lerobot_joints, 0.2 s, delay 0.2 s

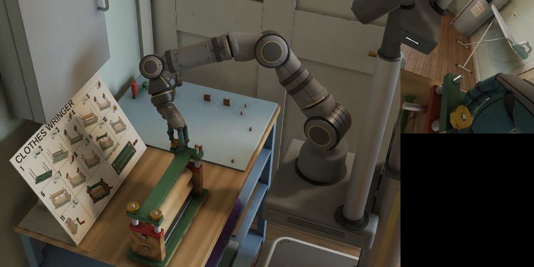R joints 12 37 40 75 11 93 -123, 433 173 190, 3 6 -100, -82 57 1, 39, tips 13 13 105, 18 65 105, 3 65 106. Torso joints 428. Base. Camera -86 1260 1249, 29 -70 -65, -93 -37 -1
{"j1.pos": 12.3, "j2.pos": 37.4, "j3.pos": 39.7, "j4.pos": 74.5, "j5.pos": 10.8, "j6.pos": 92.7, "j7.pos": -123.2, "grip.pos": 49, "thumb_x.pos": 12.7, "thumb_y.pos": 13.4, "thumb_z.pos": 104.7, "index_x.pos": 17.7, "index_y.pos": 65.2, "index_z.pos": 105.5, "middle_x.pos": 2.9, "middle_y.pos": 65.1, "middle_z.pos": 105.6, "t1.pos": 428.2, "forward.pos": 0.0, "left.pos": 0.0, "turn_left.pos": 0.0}

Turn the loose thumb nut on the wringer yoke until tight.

{"j1.pos": 8.0, "j2.pos": 41.5, "j3.pos": 38.7, "j4.pos": 68.2, "j5.pos": 6.9, "j6.pos": 98.7, "j7.pos": -121.8, "grip.pos": 48, "thumb_x.pos": 12.7, "thumb_y.pos": 13.6, "thumb_z.pos": 104.7, "index_x.pos": 17.7, "index_y.pos": 65.3, "index_z.pos": 105.5, "middle_x.pos": 2.9, "middle_y.pos": 64.7, "middle_z.pos": 105.5, "t1.pos": 428.2, "forward.pos": 0.0, "left.pos": -0.2, "turn_left.pos": 0.0}
